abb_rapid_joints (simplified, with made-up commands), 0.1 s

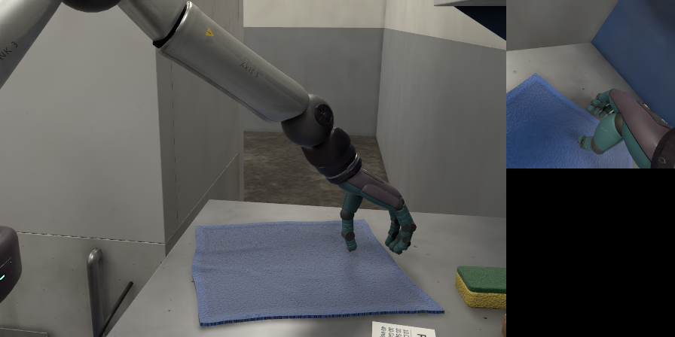R joints -39 50 -7 75 -20 21 36, 627 365 30, 2 0 -100, 96 28 2, 50, tips 15 14 124, 21 79 125, 4 79 125, -12 80 122, -28 82 109. Torso joints 693. Camera 565 -417 375, -16 95 -28, 99 17 0
MoveAbsJ [-38.8,50.0,-6.9,74.6,-19.8,20.6,36.3], v10, fine, tool0;
g_MoveTo 49.8;
Set_thumb [15.0,14.3,124.1];
Set_index [21.0,79.1,125.1];
Set_middle [4.1,79.2,124.8];
Set_ring [-12.4,80.0,121.7];
Set_little [-27.6,81.6,109.4];
Set_torso [693.1];

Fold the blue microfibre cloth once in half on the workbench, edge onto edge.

MoveAbsJ [-39.2,50.3,-7.4,75.2,-19.9,19.6,36.8], v40, fine, tool0;
g_MoveTo 49.6;
Set_thumb [15.1,14.1,124.1];
Set_index [21.0,78.9,124.9];
Set_middle [4.1,79.3,124.7];
Set_ring [-12.5,79.8,121.7];
Set_little [-27.4,81.5,108.7];
